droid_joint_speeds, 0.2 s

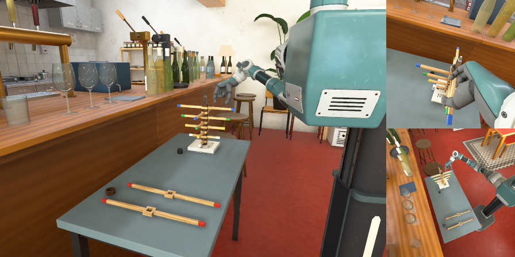R joints -30 55 72 76 86 -87 -18, 282 -657 1011, 16 38 -91, 94 -34 2, 31, tips 14 15 125, 15 78 126, 6 44 74, -10 40 66, -21 39 60. Torso joints 732. Base. Camera 264 592 1215, 13 -95 -28, -99 -13 1

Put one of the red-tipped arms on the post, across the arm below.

[-0.03, -0.46, -0.21, 0.91, 0.04, 0.03, 0.23, 0.68, 0.000, 0.000, 0.000, 0.000, 0.000, 0.000, 0.000, 0.000, 0.000, 0.000, 0.000, 0.000, 0.000, 0.000, 0.000, 0.004, 0.000, 0.000, 0.00]
